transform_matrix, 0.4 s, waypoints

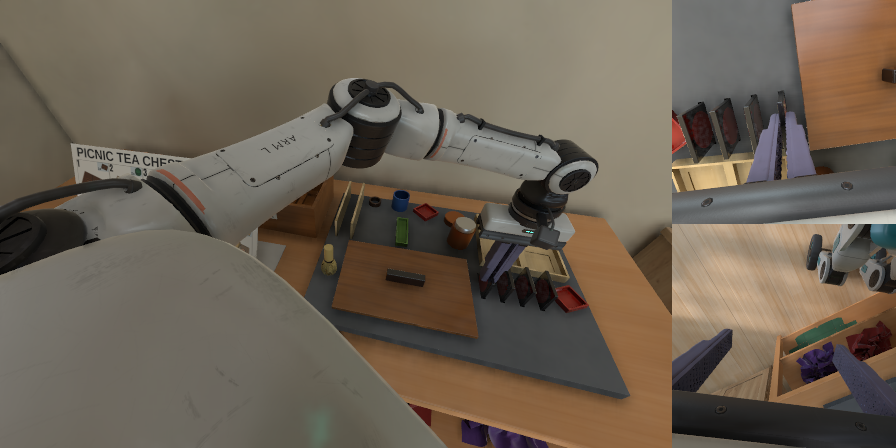R 250 -351 302, 0 0 -100, 0 100 0, 128. L 584 102 65, 0 0 -100, -58 82 0, 6. Base. Head 49 44. Camera 124 62 531, 47 54 -69, 75 -66 0
right matrix: -1.000 0.002 0.000 0.250 0.002 1.000 0.000 -0.351 0.000 0.000 -1.000 0.302; gripper: 0.128
left matrix: -0.816 -0.578 0.002 0.584 -0.578 0.816 0.001 0.102 -0.002 0.000 -1.000 0.065; gripper: 0.006
base: 0.000 0.000 0.000
head: 0.855 0.766

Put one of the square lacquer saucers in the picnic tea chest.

left matrix: -0.816 -0.579 0.003 0.584 -0.579 0.816 0.001 0.102 -0.003 -0.001 -1.000 0.075; gripper: 0.000
